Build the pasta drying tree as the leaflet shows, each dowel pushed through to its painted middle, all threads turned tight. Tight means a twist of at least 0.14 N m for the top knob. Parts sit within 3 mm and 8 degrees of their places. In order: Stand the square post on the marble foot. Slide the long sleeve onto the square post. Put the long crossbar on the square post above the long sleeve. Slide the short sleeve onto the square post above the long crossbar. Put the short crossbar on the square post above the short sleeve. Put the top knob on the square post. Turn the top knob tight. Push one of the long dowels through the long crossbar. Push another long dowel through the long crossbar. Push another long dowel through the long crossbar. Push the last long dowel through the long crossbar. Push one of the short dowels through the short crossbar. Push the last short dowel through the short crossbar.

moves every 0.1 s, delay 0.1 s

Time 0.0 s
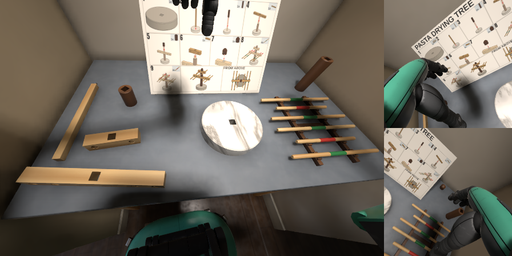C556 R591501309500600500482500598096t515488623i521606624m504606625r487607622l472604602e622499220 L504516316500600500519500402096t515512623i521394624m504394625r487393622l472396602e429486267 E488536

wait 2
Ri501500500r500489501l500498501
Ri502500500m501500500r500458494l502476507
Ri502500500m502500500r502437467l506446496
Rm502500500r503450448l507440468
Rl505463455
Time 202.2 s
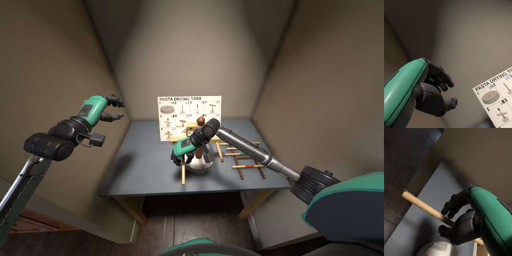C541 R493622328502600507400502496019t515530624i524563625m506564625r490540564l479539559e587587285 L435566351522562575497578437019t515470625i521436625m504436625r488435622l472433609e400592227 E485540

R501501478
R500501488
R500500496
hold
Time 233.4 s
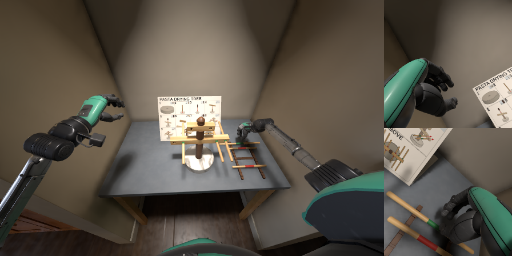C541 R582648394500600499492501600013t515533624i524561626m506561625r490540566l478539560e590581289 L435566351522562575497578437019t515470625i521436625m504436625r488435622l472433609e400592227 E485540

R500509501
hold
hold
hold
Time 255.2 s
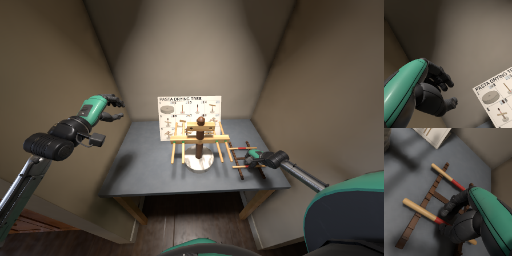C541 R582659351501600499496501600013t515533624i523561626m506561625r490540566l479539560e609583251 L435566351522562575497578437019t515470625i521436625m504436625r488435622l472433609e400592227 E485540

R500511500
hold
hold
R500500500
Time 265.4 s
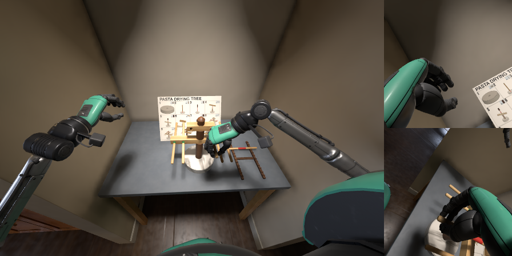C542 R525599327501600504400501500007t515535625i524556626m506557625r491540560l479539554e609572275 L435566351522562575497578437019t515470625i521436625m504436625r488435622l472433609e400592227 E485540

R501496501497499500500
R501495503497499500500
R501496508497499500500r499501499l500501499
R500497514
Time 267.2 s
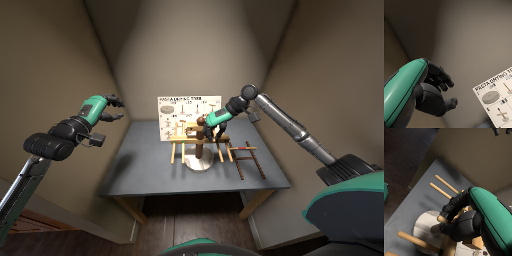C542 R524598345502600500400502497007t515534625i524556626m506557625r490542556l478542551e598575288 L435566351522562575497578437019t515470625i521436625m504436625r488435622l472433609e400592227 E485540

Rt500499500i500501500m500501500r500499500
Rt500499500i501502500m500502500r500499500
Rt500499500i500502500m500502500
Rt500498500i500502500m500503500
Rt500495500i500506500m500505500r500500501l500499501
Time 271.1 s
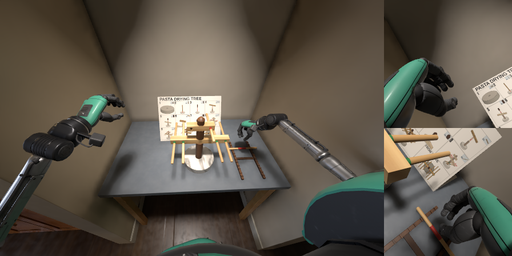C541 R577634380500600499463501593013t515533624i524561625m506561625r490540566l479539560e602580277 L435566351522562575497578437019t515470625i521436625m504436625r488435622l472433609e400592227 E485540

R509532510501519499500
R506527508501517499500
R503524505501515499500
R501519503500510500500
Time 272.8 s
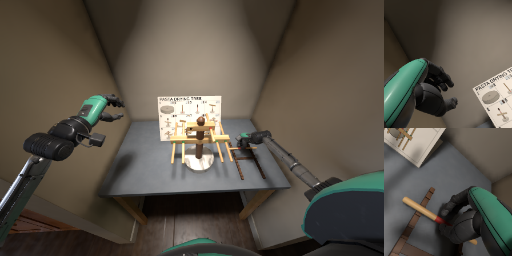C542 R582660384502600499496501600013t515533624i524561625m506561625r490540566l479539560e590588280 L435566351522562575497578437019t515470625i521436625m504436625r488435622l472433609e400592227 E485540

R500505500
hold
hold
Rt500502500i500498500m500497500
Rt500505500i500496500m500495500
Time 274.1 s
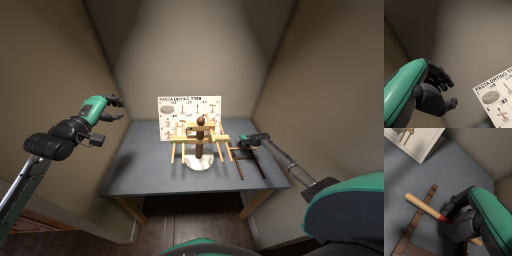C542 R582662384502600499496501600007t515536624i524558625m507558625r491540563l479539557e590588280 L435566351522562575497578437019t515470625i521436625m504436625r488435622l472433609e400592227 E485540

Rr500500497l500500498
Rr500500497l500500498
R500496500
R500490500500499501500r500501497l500501498
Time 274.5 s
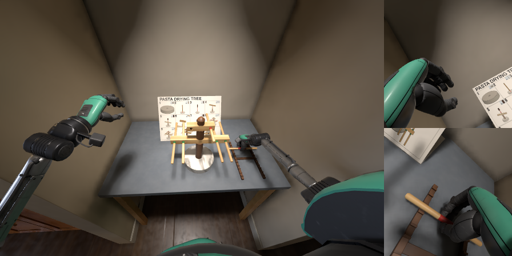C542 R581662384502600499496501600007t515535624i523558626m506558625r491540559l479540554e590588280 L435566351522562575497578437019t515470625i521436625m504436625r488435622l472433609e400592227 E485540

R500481500499497502500
R500473500497495503500
R500464499496492504500r499501499l500501499
R500456497495488505500
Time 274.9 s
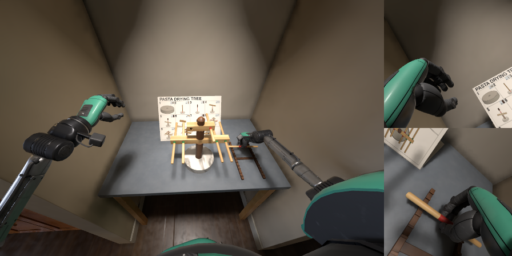C541 R581654384499600497491503600007t515535624i523558626m506557625r491541557l479541552e594585280 L435566351522562575497578437019t515470625i521436625m504436625r488435622l472433609e400592227 E485540

R500450494495485506500
R497446491496483507500t500510497r500501499l500500499
R494444486497482506500
R491444483498482505500
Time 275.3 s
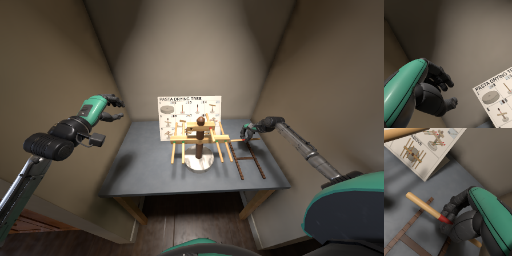C542 R580634381493599490470507595007t515535624i523558626m506557625r490542556l478542551e602578280 L435566351522562575497578437019t515470625i521436625m504436625r488435622l472433609e400592227 E485540

R488445480499483505500
R485447477500484504500
R482449474500484503500
R478452472500483503500
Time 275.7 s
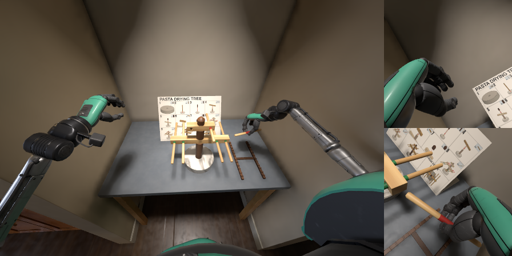C542 R575612373490599488449505586007t515535624i523558626m506557625r490542556l478542551e609572276 L435566351522562575497578437019t515470625i521436625m504436625r488435622l472433609e400592227 E485540

R474455470501483503500
R471459469502483502500
R468463467502483502500
R464468465502482502500
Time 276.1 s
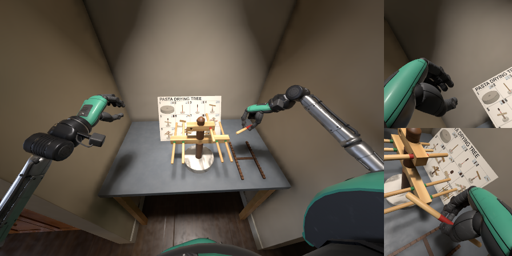C542 R564595361491599488430502572007t515535624i523558626m506557625r490542556l478542551e612568274 L435566351522562575497578437019t515470625i521436625m504436625r488435622l472433609e400592227 E485540

R461474463502481501500
R458480463502481500500
R456486464503480500500
R453492464503480500500
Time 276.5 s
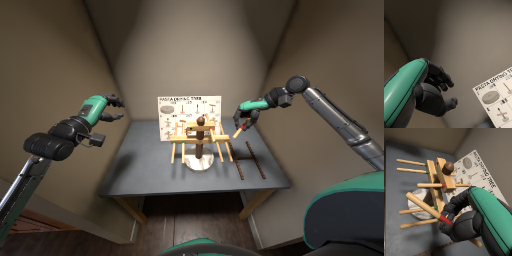C541 R549585347494599490414500552007t515535624i523558626m506557625r490542556l478542551e612567274 L435566351522562575497578437019t515470625i521436625m504436625r488435622l472433609e400592227 E485540

R453497466504480500500
R453503467504480499500
R453508470504480499500
R454512473504480499500
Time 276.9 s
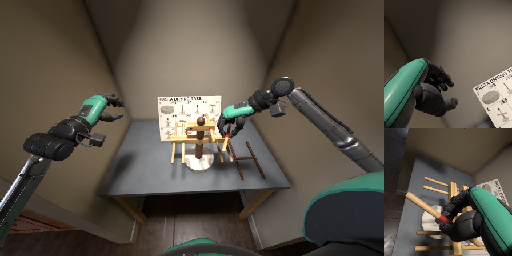C541 R530585333498600494403499526007t515535624i523558626m506557625r490542556l478542551e608571279 L435566351522562575497578437019t515470625i521436625m504436625r488435622l472433609e400592227 E485540

R455516477503481499500
R456520483503483498500
R460521491503487498500
R466520499502491499500
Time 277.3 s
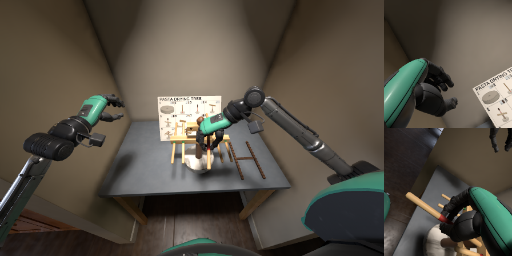C541 R512592325502600499400502501007t515535624i523558626m506557625r490542556l478542551e597577286 L435566351522562575497578437019t515470625i521436625m504436625r488435622l472433609e400592227 E485540

R475515505501495500500
R484510510
R492505509
R497502505
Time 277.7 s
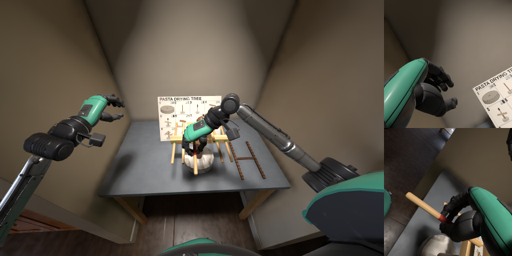C542 R503598328503600500400503494007t515535624i523558626m506557625r490542556l478542551e590580290 L435566351522562575497578437019t515470625i521436625m504436625r488435622l472433609e400592227 E485540

hold
hold
hold
R500499502501499500500
R500499505502499500500
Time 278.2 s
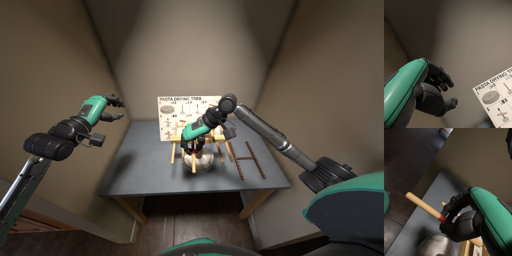C541 R503598329502600500400502494007t515535624i523558626m506557625r490542556l478542551e590580290 L435566351522562575497578437019t515470625i521436625m504436625r488435622l472433609e400592227 E485540

R499499508502498500500
R499499509502498500500
R499499510
R499499511
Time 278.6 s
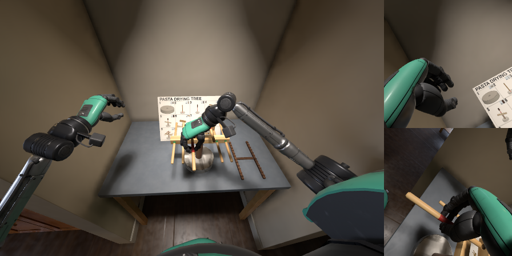C542 R502598332502600503400502492007t515535624i523558626m506557625r490542556l478542551e588580292 L435566351522562575497578437019t515470625i521436625m504436625r488435622l472433609e400592227 E485540

R499499510
R499500508
R499500505
R500500502
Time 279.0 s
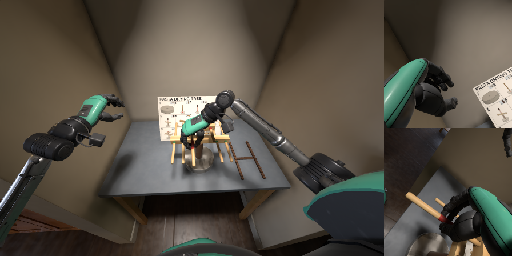C542 R502598336502600503400502492007t515535624i523558626m506557625r490542556l478542551e587580293 L435566351522562575497578437019t515470625i521436625m504436625r488435622l472433609e400592227 E485540

hold
Rt499509497m500494497r500501500
hold
R500499502
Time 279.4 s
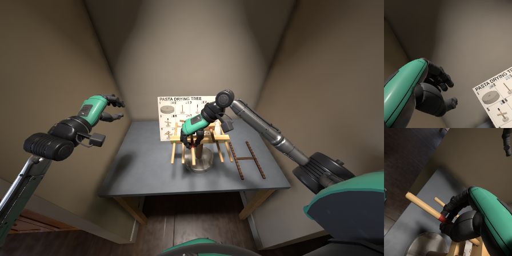C541 R502598336502600503400502492007t515535624i523558625m506557625r490543556l478542551e587580293 L435566351522562575497578437019t515470625i521436625m504436625r488435622l472433609e400592227 E485540

R499499505
R499500511
R499500516
R498500519499500500500
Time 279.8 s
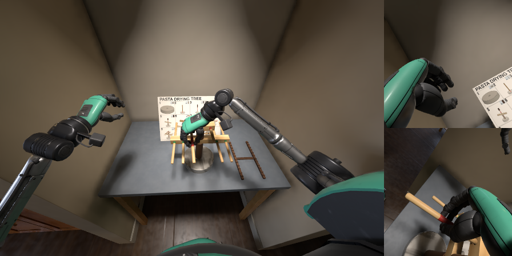C541 R502598340502600503400502492007t514535624i523557625m506557625r490543556l478542551e585579295 L435566351522562575497578437019t515470625i521436625m504436625r488435622l472433609e400592227 E485540

R498500517
R499500512t500505499i500498499m500497499
R500499505t500501500i500499500m500500501
Rt500499500i500501500m500501500
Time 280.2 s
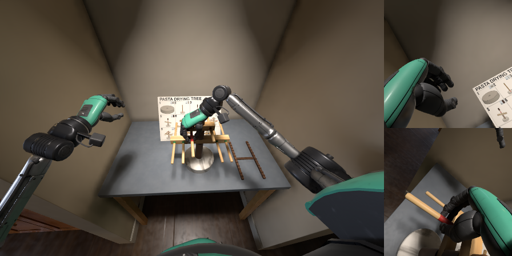C542 R501598345502600502400502492009t515534625i523558625m506557626r490543556l478542551e582578297 L435566351522562575497578437019t515470625i521436625m504436625r488435622l472433609e400592226 E485540

Rt500499500i500502500m500502500
R500500500t500498500i500503500m500502500
Rt500497500i500503500m500503500
Ri500504500m500504500r500499501l500499501
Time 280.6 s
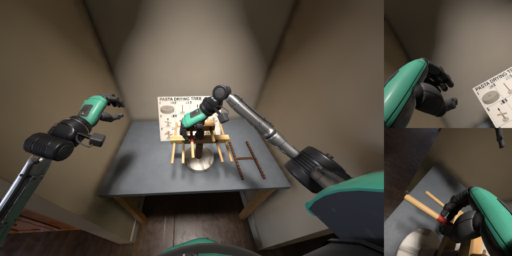C541 R501598345502600502400502492014t514531625i523561626m506560626r490543556l478542551e582578297 L435566351522562575497578437019t515470625i521436625m504436625r488435622l472433609e400592227 E485540

Rr500500503
Rr500499504l501498505
Rm500501500r500498507l501499504
R501500496501500500500
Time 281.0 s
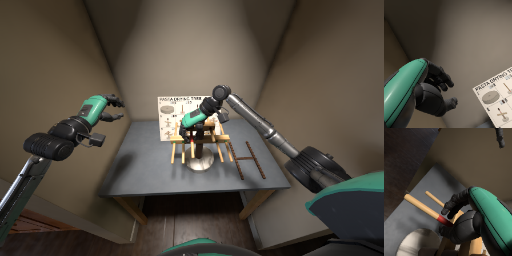C541 R501598345502600502400502492018t514530625i523564625m506563626r490541561l479539555e582578297 L435566351522562575497578437019t515470625i521436625m504436625r488435622l472433609e400592227 E485540

R501501488503500500500r500499505l500500502
R501502477503500500500r500500502
R502502466503500500500r500500502l500500502
R502501464l500500502
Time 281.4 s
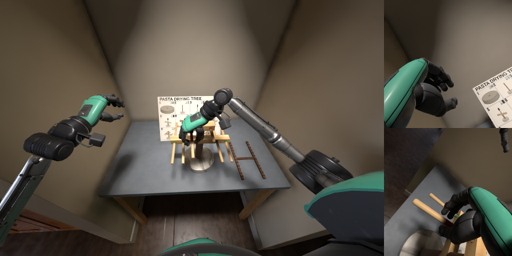C542 R502599337502600506400503492018t515530625i523564625m506563626r490540565l478539557e587580293 L435566351522562575497578437019t515470625i521436625m504436625r488435622l472433609e400592227 E485540

R502501468501500500500
R501501478l500500502
hold
hold
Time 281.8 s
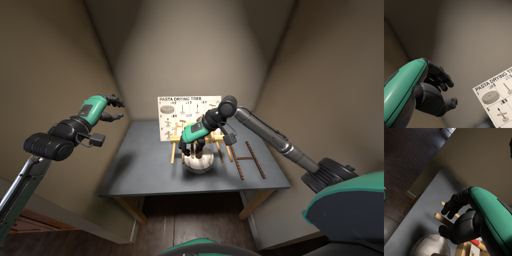C541 R502599328502600507400503492018t515530625i523564625m506563626r490540566l478539559e591580289 L435566351522562575497578437019t515470625i521436625m504436625r488435622l472433609e400592227 E485540

R500500500
Rt500506500i500495500m500494500
hold
Rt500506500i500494500m500494500
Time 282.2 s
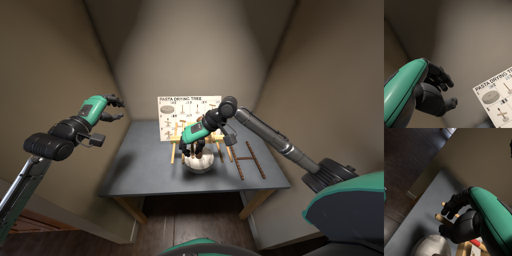C542 R502599328502600507400503492011t515534625i524560626m506559626r490540566l478539560e591580289 L435566351522562575497578437019t515470625i521436625m504436625r488435622l472433609e400592227 E485540

Ri500494500m500494500
Rt501503499i500499499m500498499
Rt501508498i499498499m500497498r500500499l501500499
Rt501513496i499497498m500496497r500500497l501500497
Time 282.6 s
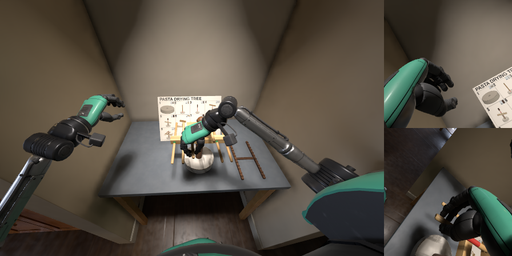C542 R502599328502600507400503492009t515534625i524558626m506558626r490540566l478539559e591580289 L435566351522562575497578437019t515470625i521436625m504436625r488435622l472433609e400592227 E485540

Rt501513496i499495498m499495497
Rt501513496i499494498m499493497r500500497l501500497
Rt501512496r500500497l500500498
Rl500500498
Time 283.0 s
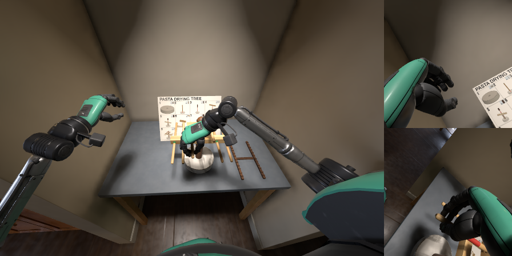C542 R502599328502600507400503492007t515536625i523558625m506558626r491540562l479540556e591580289 L435566351522562575497578437019t515470625i521436625m504436625r488435622l472433609e400592227 E485540

Rr500500497l500500498
hold
R500499500r500500497l500501498
R500498500499500500500
R499497501498501500500
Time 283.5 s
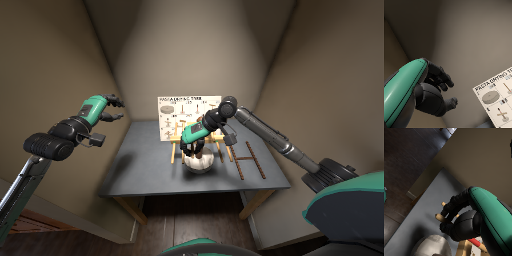C541 R502599328502600506400503492007t515536625i523558625m506558626r491540558l479540553e591580289 L435566351522562575497578437019t515470625i521436625m504436625r488435622l472433609e400592227 E485540

R499496503497501500500r499501499l500501498
R498495505497501500500
R498496510
R499498516r500501499
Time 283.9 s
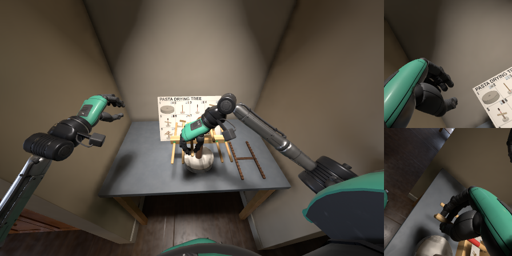C541 R502597329502600503400502493007t515536625i523558625m506558626r490541557l478541551e589580291 L435566351522562575497578437019t515470625i521436625m504436625r488435622l472433609e400592227 E485540

R500499521
R499500523
R498500524500501500500r500502499
R498500524
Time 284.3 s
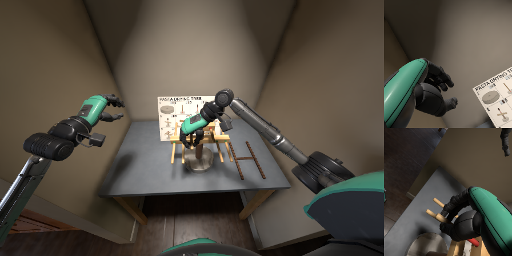C542 R501597338502600502400502493007t515536625i523558625m506558626r490542556l478541551e585579295 L435566351522562575497578437019t515470625i521436625m504436625r488435622l472433609e400592227 E485540

R498499521
R499499517501501500500
R500500509
hold
